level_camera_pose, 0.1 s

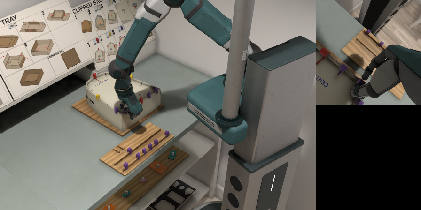R -108 1082 1363, -31 87 37, 71 48 -52, 18, tips 22 6 125, 20 38 112, 5 41 64. Base. Camera 1979, 0 60 80, 100 -1 0
R473771591469587537571548448018t500500500i500500500m500500500 B500500500

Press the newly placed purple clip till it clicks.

R473771591469587538571548448017t499501500
